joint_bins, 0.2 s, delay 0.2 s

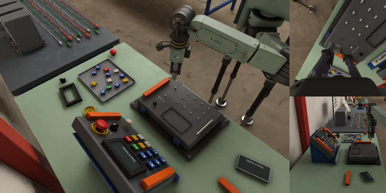R joints -40 105 72 108 70 101 -17, 648 -132 138, 1 -1 -100, 82 57 0, 22. Torso joints 573. Base. Camera 1135 238 716, -41 -49 -77, -74 67 -3

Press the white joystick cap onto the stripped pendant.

127 127 132 131 130 125 129 0 128 128 128 128
